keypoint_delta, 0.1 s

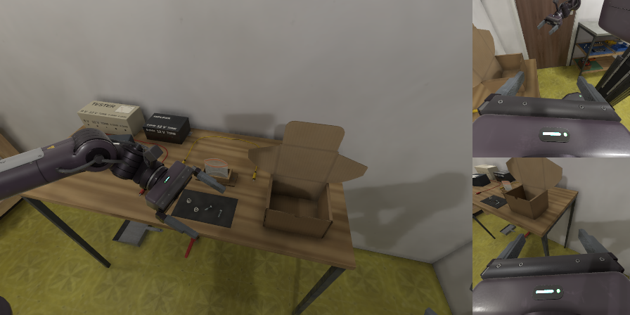R 412 473 94, -30 38 87, 94 -5 34, 110. L -64 411 259, 86 34 -39, -44 8 -90, 109. Base. Head 13 44. Camera 616, 0 70 72, 100 0 0

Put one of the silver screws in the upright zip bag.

R500500500 L490520504538504561478516501 B500500500
